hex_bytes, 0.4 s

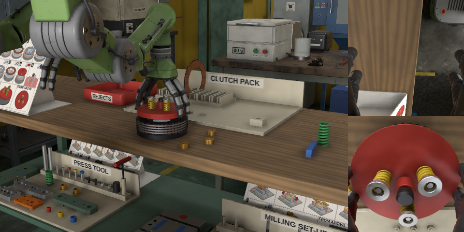R -41 331 1232, 0 100 0, -83 0 56, 126, tips 19 -76 144, 18 75 146, -18 75 146, -18 -77 144. L -337 265 1327, 0 100 0, -55 0 -84, 126, tips 18 74 147, 18 -74 147, -18 -74 147, -18 74 147. Base. Camera 1302, 0 28 96, 100 2 0

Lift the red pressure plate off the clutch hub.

81B6ED5568008008000B38008008008008008008008008008008008007FE8087FC800800800000800800800800800800800800800800800800800800800
